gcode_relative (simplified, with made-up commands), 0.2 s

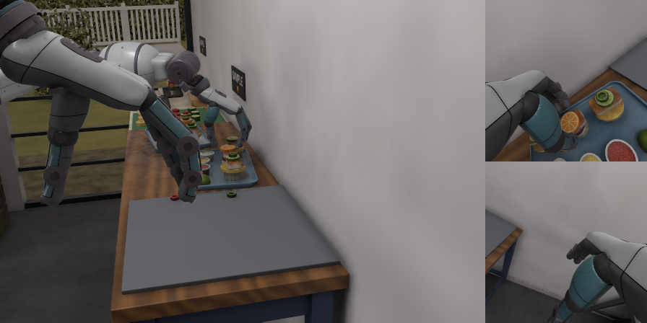R 582 -329 312, 1 0 -100, 100 0 1, 119, tips 21 -14 152, 30 130 154, 6 130 155. L 740 550 93, 0 0 -100, -100 1 0, 56, tips 21 -20 153, 33 -97 155, 9 -97 154. Camera 679 -805 496, 7 94 -33, 100 -9 -3

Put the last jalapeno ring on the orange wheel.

T2 G91 G1 X-0.2 Y-7.3 Z21.5 A0.0 B0.0 C0.0 S56.3
